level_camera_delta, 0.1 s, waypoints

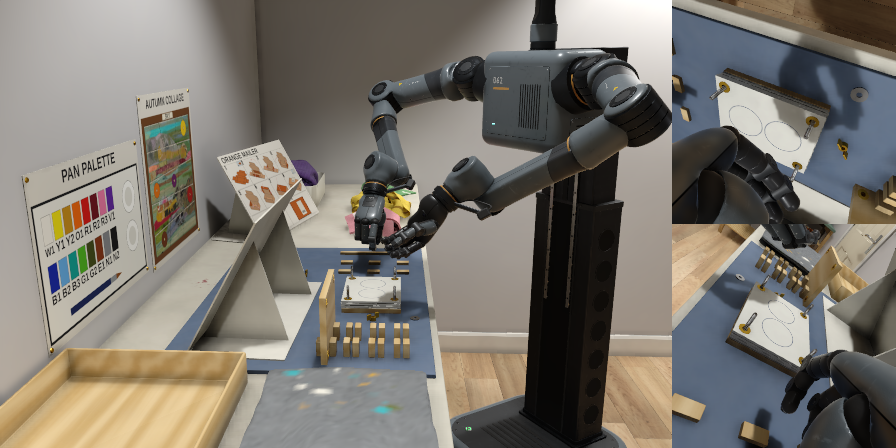R 87 486 1596, -1 100 0, -36 0 -93, 26, tips 18 17 108, 27 76 109, 6 44 75, -13 40 67. L 118 396 1303, -80 25 -55, 19 -76 -62, 13, tips 17 -32 123, 25 -61 125, 6 -61 125, -14 -61 121. Base. Camera 557, -1 26 97, 100 2 0

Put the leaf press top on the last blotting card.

R500500499500500500501t500498501i500500500m500500500r500500500 L455483458537464497501t500500500i501500500r500500500 B500500500
